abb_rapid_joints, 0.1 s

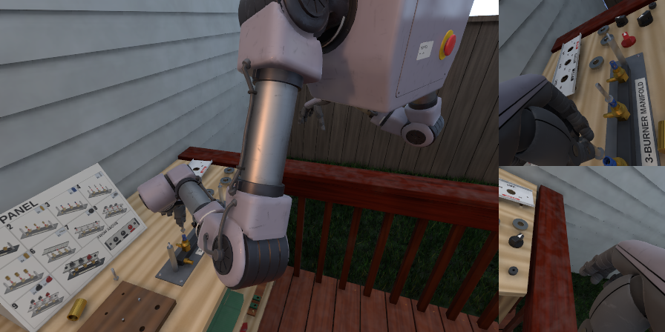R joints -13 21 129 14 -78 13, 399 -330 286, 0 0 -100, 100 0 0, 96, tips 15 -12 123, 26 105 124, 5 106 125, -16 106 122, -40 102 103. L joints -20 25 111 40 -52 -27, 369 320 150, 5 -3 -100, -87 50 -5, 0, tips 15 -41 124, 21 -58 126, 5 -51 125, -12 -41 60, -27 -39 54. Torso joints 692. Base. Camera -257 527 686, 69 -53 -49, -63 -77 -4
T_ROB_R: MoveAbsJ [-13.2,21.0,129.3,13.8,-77.8,13.3], vmax, fine, tool0;
T_ROB_R: g_MoveTo 96.0;
T_ROB_R: Set_thumb [15.0,-12.1,123.1];
T_ROB_R: Set_index [25.9,105.4,124.4];
T_ROB_R: Set_middle [5.0,106.3,125.3];
T_ROB_R: Set_ring [-16.1,106.2,121.7];
T_ROB_R: Set_little [-39.7,102.0,103.2];
T_ROB_L: MoveAbsJ [-19.9,24.5,110.9,40.2,-52.5,-27.2], vmax, fine, tool0;
T_ROB_L: g_MoveTo 0.0;
T_ROB_L: Set_thumb [14.7,-41.0,124.3];
T_ROB_L: Set_index [21.4,-57.9,125.6];
T_ROB_L: Set_middle [5.0,-51.0,124.9];
T_ROB_L: Set_ring [-11.5,-40.9,60.1];
T_ROB_L: Set_little [-27.3,-38.5,54.5];
Set_torso [692.2];
Set_base [0.0,0.0,0.0];

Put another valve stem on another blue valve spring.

T_ROB_L: MoveAbsJ [-20.0,24.4,110.4,40.4,-52.1,-27.7], vmax, fine, tool0;
T_ROB_L: Set_thumb [15.8,-45.4,123.1];
T_ROB_L: Set_index [21.4,-53.3,124.2];
T_ROB_L: Set_middle [5.0,-51.2,124.9];
T_ROB_L: Set_ring [-11.4,-41.0,60.1];
T_ROB_L: Set_little [-27.1,-38.7,54.3];
Set_base [0.1,0.1,0.0];
